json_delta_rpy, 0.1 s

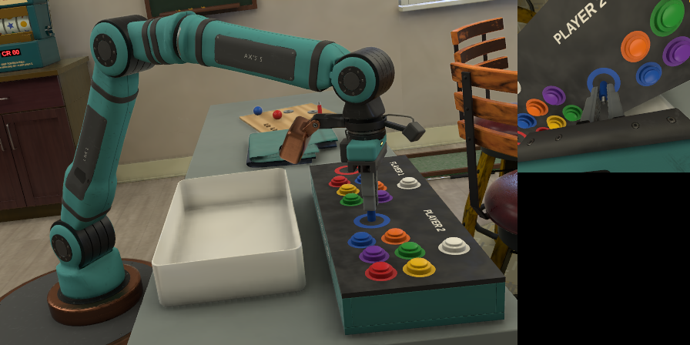R 690 -586 850, 0 0 -100, -51 -86 0, 13. Base. Camera 393 -1473 1238, 11 94 -32, 98 -16 -12

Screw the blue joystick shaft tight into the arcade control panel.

{"arm": {"rotation": {"roll": 0.0, "pitch": -0.1, "yaw": -0.2}, "grip": 0.21}}
